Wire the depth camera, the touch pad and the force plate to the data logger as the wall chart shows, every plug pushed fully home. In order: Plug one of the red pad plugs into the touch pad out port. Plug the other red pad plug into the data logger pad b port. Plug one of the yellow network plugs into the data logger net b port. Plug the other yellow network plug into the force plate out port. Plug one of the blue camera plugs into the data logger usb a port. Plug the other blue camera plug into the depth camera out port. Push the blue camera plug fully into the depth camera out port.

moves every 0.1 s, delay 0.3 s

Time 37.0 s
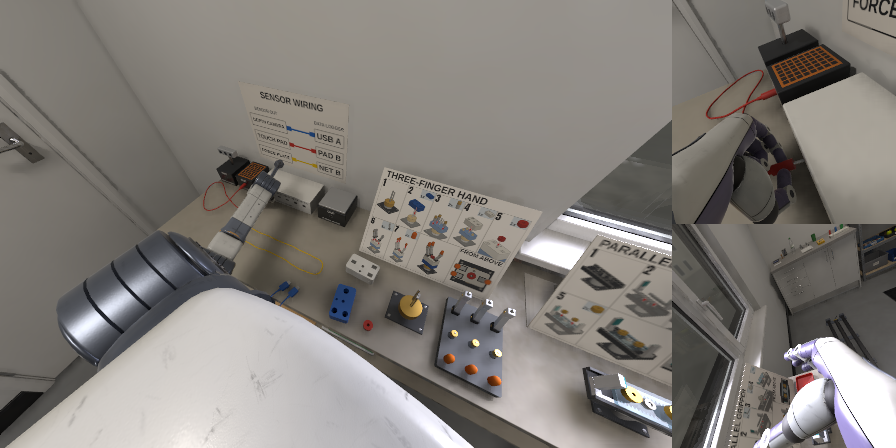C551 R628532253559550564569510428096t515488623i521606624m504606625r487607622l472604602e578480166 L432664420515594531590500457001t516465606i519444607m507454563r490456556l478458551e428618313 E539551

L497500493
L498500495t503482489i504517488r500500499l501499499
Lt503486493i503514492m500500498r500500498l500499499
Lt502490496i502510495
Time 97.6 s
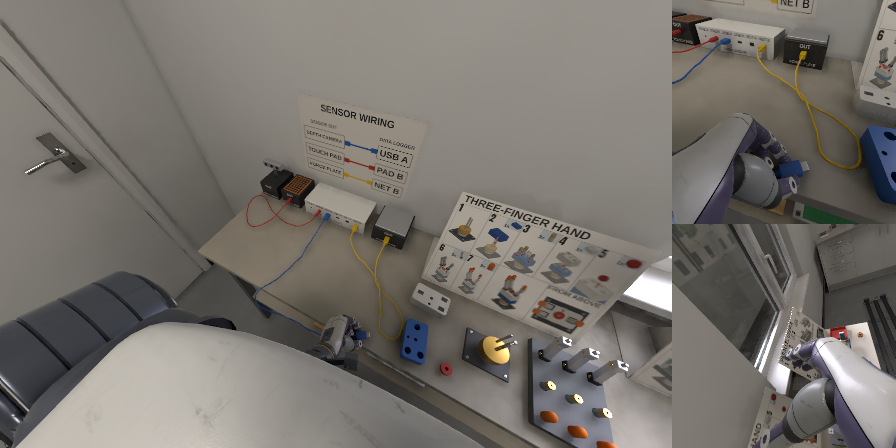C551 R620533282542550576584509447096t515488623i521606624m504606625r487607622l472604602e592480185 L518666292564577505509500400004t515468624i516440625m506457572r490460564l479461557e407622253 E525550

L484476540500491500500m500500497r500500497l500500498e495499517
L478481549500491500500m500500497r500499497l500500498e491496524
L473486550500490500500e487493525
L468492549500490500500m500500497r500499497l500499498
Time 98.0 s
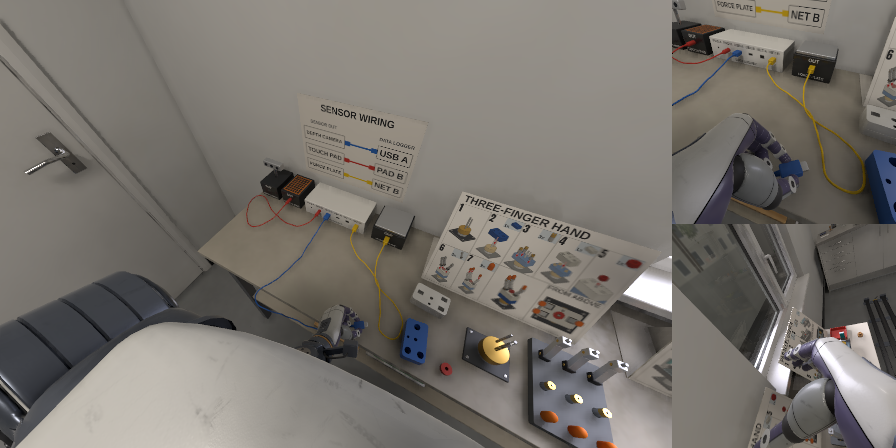C551 R620533282542550576584510447096t515488623i521606624m504606625r487607622l472604602e592480185 L515657300563577511517500402005t515467624i516439625m506456568r490460561l479461555e406622255 E525550

L465496546501489500500
L462497546501489500500m500500497r500499498l500499498
L462498545500489500500t503479492i503521491m500499498l500499499e483485517
L463498546500489501500t503481493i503519492r500499499e484485520
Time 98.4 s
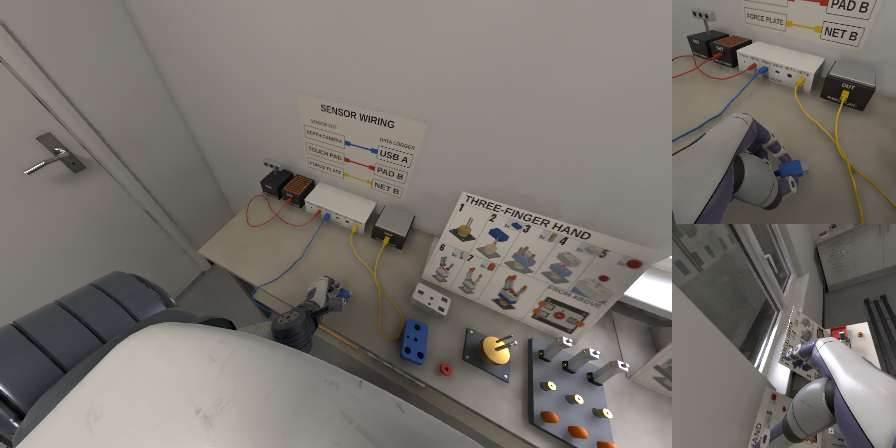C551 R620533282542550576584509447096t515488623i521606624m504606625r487607622l472604602e592480185 L505653317562576518528499404005t515467624i516439625m506456566r490459558l478460553e403619262 E525550

L463498546500489501500m500499499r500498499e486485519
L463498546500489500500e488486516
L463498545500489500500e489487515
L463498546500489500500e491488516
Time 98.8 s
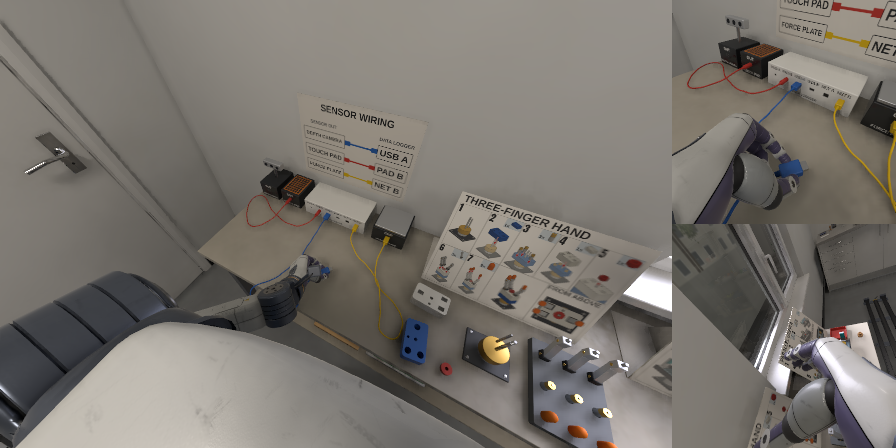C551 R620533282542550576584509447096t515488623i521606624m504606625r487607622l472604602e592480185 L489652337558577528543500410005t516468624i516439625m506455563r490458556l478459551e395612270 E525550

L463498546500489501500e492488516
L462498546500489501500e494489515
L463497546501489500500t502479492i502521491e496491515
L463498546501489500500t502481494i502519493
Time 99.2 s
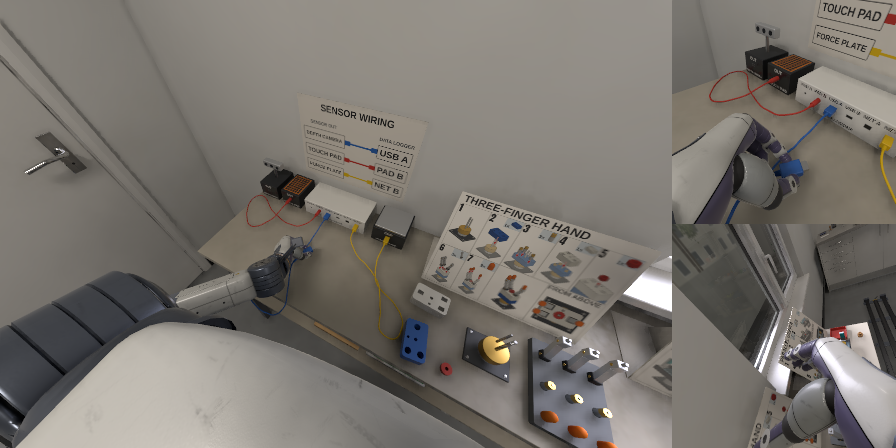C551 R620533282542550576584510447096t515488623i521606624m504606625r487607622l472604602e592480185 L475652355554577535555499417005t516467624i517439625m506455563r490457556l478459551e391607276 E525550

L463498546500489500500
L463498545500489500500t502479492i504520492e501494517
L463498546500489500500t502480493
L463498546500490501500t503477491i504523490
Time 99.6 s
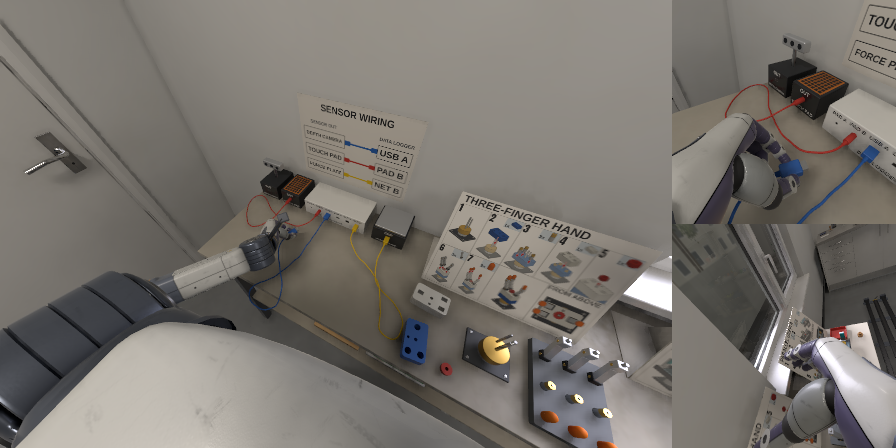C551 R620533282542550576584509447096t515488623i521606624m504606625r487607622l472604602e592480185 L462651370549576542565500424005t516468624i516439625m506455563r490457556l478459551e390605280 E525550

L463500547500490501500t502479492i502521491
L465504547500490501500t503475490i502525489e512503521
L469510547500490500500t503471487i503529486e517507523
L470513549500490500500t504467484i506532483e521509525
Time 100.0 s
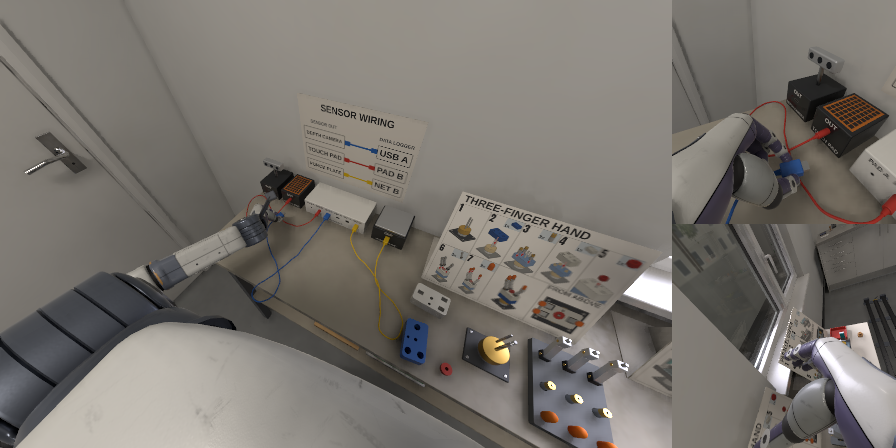C551 R620533282542550576584509447096t515488623i521606624m504606625r487607622l472604602e592480185 L448650388543577548575500434005t516467624i519439625m506455563r490457556l478459551e391603287 E525550

L472515548500491500500t505464482i506536480e525510526
L474514544500492500500t506461479i508539477
L479512537500493500500
L483509528500494501500t505461479
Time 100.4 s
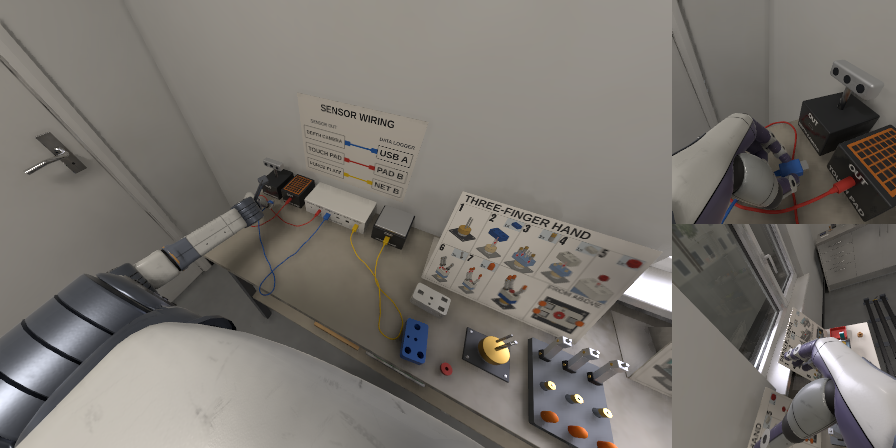C551 R620533282542550576584509447096t515488623i521606624m504606625r487607622l472604602e592479185 L436654407536577553583500444004t516467624i516439625m506455563r490457556l478459551e396605295 E525550

L489507520500496501500
L494504511
Lt502468484i507534482l500499499
L499500500t500475490i505527488m500499498r499499498
